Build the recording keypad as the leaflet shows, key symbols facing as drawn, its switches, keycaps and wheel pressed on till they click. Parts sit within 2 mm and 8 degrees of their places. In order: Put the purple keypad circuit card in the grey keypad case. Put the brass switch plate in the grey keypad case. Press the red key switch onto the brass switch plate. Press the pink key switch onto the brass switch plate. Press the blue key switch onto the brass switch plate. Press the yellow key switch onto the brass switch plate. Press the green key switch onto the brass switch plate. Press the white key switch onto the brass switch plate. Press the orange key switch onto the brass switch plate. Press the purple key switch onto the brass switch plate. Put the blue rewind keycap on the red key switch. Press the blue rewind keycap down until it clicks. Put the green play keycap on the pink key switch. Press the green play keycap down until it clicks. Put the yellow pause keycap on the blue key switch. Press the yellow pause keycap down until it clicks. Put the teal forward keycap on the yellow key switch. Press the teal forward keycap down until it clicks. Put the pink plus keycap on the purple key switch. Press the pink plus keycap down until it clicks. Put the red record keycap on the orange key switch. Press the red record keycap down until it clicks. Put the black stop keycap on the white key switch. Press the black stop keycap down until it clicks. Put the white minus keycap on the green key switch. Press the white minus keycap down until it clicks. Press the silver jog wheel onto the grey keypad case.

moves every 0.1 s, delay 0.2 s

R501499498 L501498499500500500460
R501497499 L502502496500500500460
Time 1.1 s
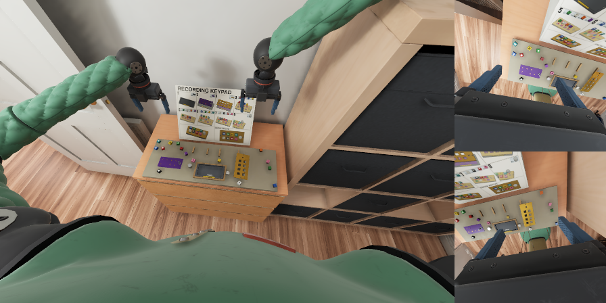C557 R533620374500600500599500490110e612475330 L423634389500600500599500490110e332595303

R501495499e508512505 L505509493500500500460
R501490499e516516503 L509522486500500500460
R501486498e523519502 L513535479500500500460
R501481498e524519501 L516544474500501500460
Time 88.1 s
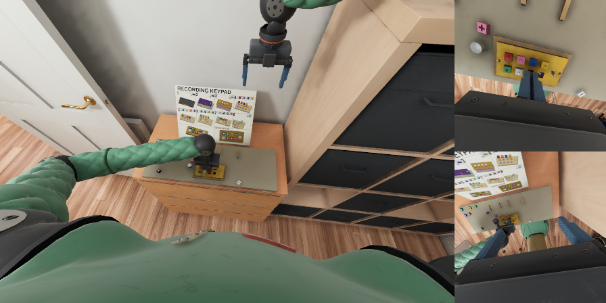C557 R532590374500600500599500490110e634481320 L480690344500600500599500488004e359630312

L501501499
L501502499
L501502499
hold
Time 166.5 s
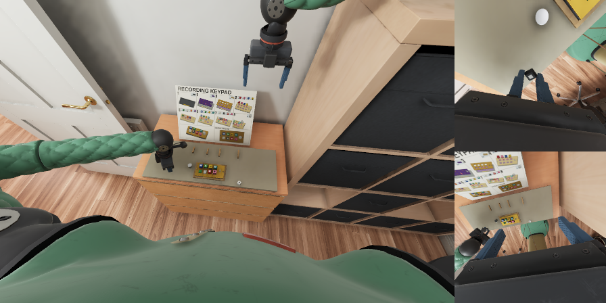C557 R533590374500600500599500490110e635482321 L438687345487599495536500407024e335605302

L562501495500485500500e546538532
L554501495500487500500
L540501496500491500500
L524501498500495500500
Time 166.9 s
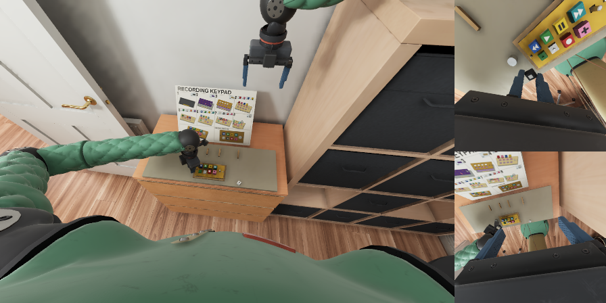C557 R533590374500600500599500490110e635482320 L464687343488599492555500417024e353620314

L512503498
L504505498500499499500
L500504499
L500503500
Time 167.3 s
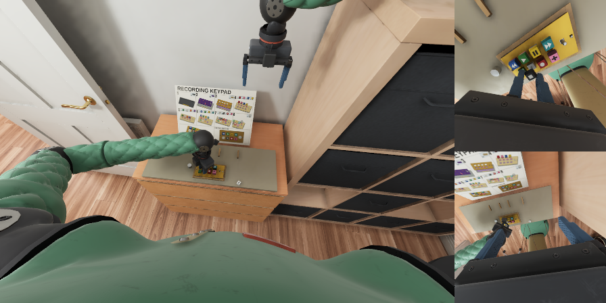C557 R532590374500600500599500490110e634481320 L473688343489599491561500421024e358624316

hold
hold
hold
hold
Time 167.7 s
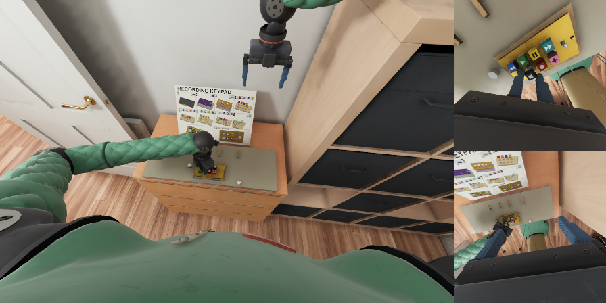C557 R532590374500600500599500490110e634481320 L473690343489599491561499421024e358625316

hold
L500500499501500501500
L500502499
L501503499
L501503499
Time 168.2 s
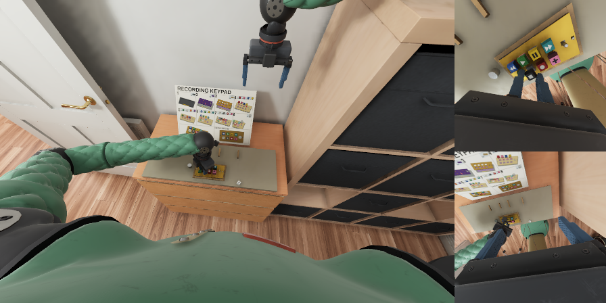C557 R532590374500600500599500490110e634481320 L473690343489599492561501421024e358625316

L501503499
L501503499
hold
hold
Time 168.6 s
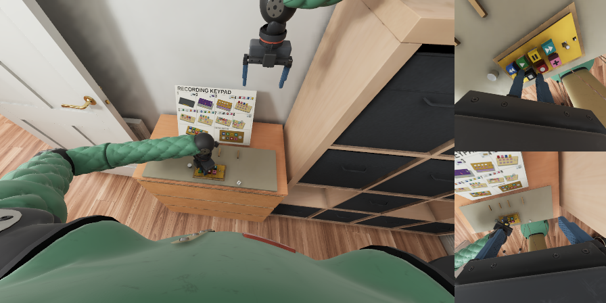C557 R532590374500600500599500490110e634481320 L473692343489599492561501421024e358626315

hold
L500499499500500500504
hold
L500495499
L500489499
L502487500503500497500
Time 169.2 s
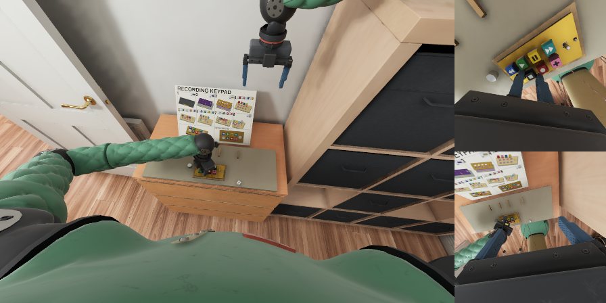C557 R532590374500600500599500490110e634481320 L473692343489599492561500421028e358626315

L505492501507500491500
L504497501508500490500
L502498500505500494500
hold
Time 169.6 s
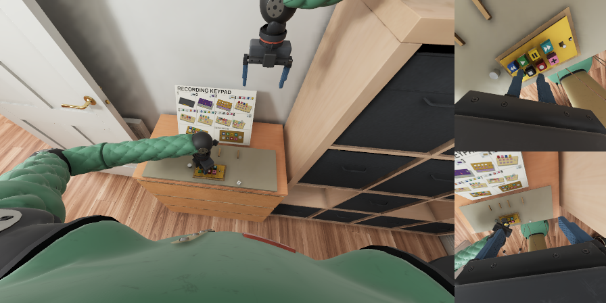C557 R532590374500600500599500490110e634481320 L474689343496600498561500421028e354624312

hold
L502499499500500500479
L501499499
hold
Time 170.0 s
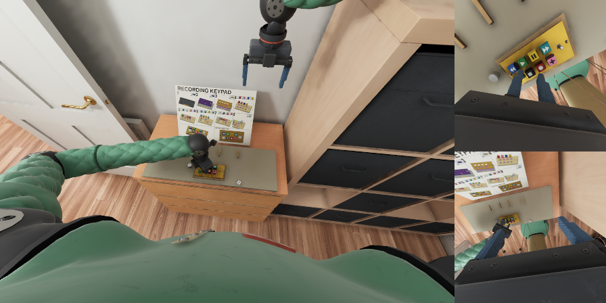C557 R532590374500600500599500490110e634482321 L474689344500600500561501421028e353624312

hold
L501500499
L501502499
L501505499
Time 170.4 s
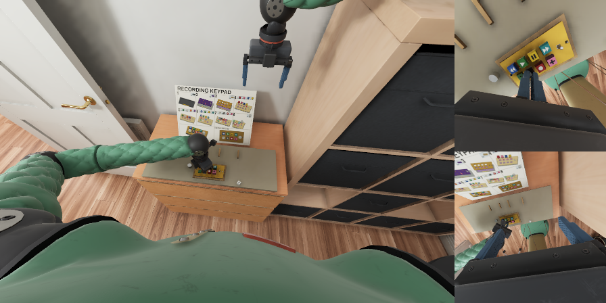C557 R532590374500600500599500490110e634481320 L474689344500600500561501421005e353624311

L501508499
L501507499
hold
hold
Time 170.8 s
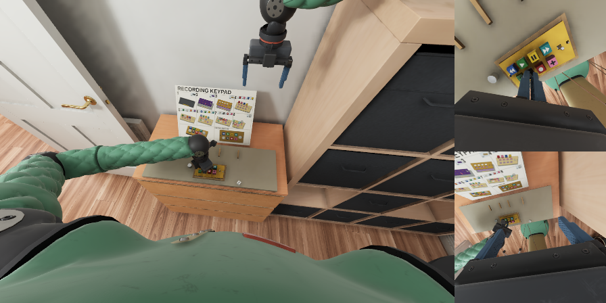C557 R532590374500600500599500490110e634482321 L474691344500600500561501421005e354624311

hold
L500500499
L500493499
L501489499
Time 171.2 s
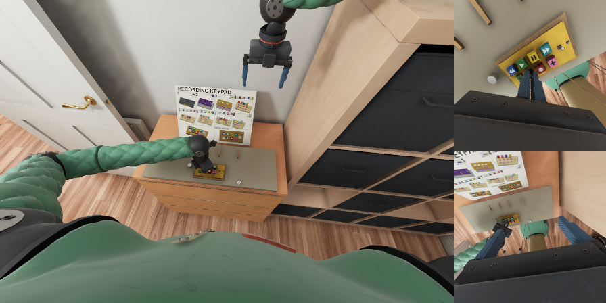C557 R532590374500600500599500490110e634482321 L474691344500600500561501421005e354624312

L502488498500499500526
L509493495499494500500
L520498492499488501500
L538501487498476503500e538530512
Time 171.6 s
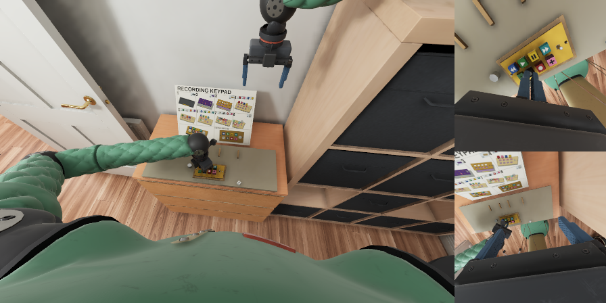C557 R532590374500600500599500490110e634481320 L474687344500600500562500422005e354624312

L553501483496466504500e554541513
L561500482495461503500
L561500481495460502500
L557501480495462502500
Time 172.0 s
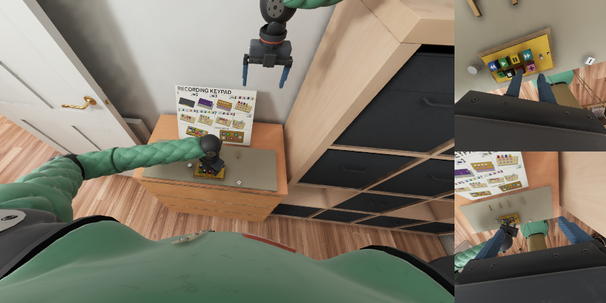C557 R533590374500600500599500490110e634482321 L491688339497600495586500450031e373639315

L550502482496467501500
L536504488497476500500
L523506492498484500500
L509507497
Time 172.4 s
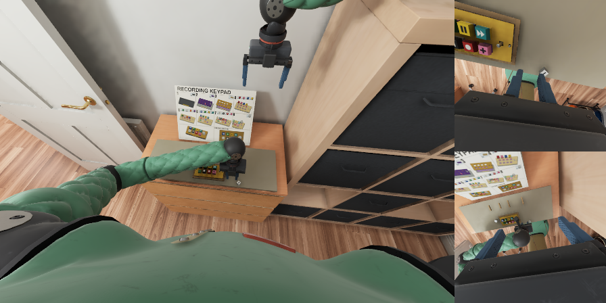C557 R532590374500600500599500490110e634481320 L512689332499599487600500498031e393655311

L503508498
L500506499
L499503500
L499501500
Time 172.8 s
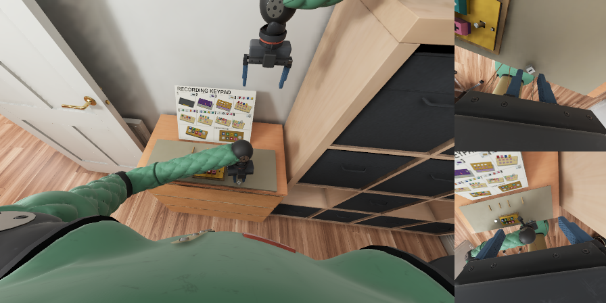C557 R532590374500600500599500490110e634482321 L517692330500599486600501507031e396658309

L499500499
hold
hold
hold
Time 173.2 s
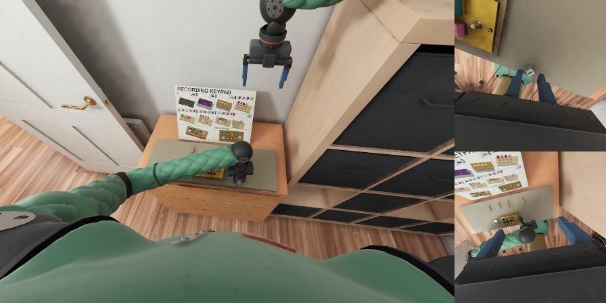C557 R532590374500600500599500490110e634482320 L517693331500599486600501507031e395658309

hold
hold
L498499499
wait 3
L500503496500498500500
L500507493500496499500e499502497
